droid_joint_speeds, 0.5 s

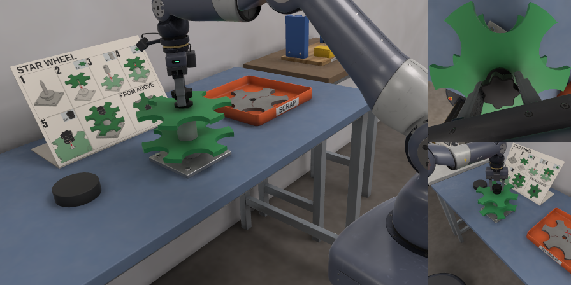R joints -12 55 38 0 87 -45, 665 125 174, 0 0 -100, 83 -55 0, 51. Torso joints 517. Base. Camera -202 621 519, 75 -50 -43, -59 -80 -9

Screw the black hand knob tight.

[0.01, -0.01, 0.02, 0.00, -0.02, 2.08, 0.62, 0.000, 0.000, 0.000, 0.000]
